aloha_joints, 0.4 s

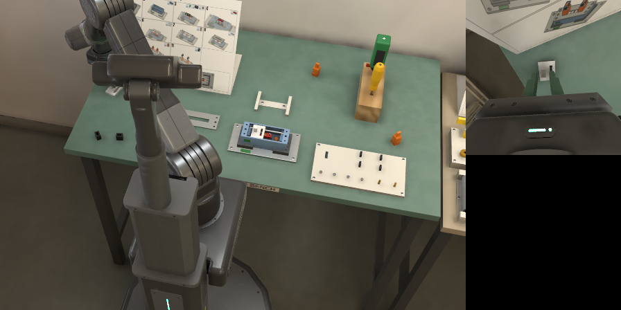R joints -50 53 79 0 48 66, 462 377 38, 0 0 -100, -28 -96 0, 24. Torso joints 509. Base. Camera -758 -253 1432, 59 11 -80, 20 -98 2
[-0.871, 0.919, 1.382, 0.001, 0.843, 1.150, 0.22, 0.509, 0.000, 0.000, 0.000]

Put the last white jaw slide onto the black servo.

[-0.870, 0.945, 1.381, 0.001, 0.819, 1.150, 0.22, 0.509, 0.000, 0.000, 0.000]
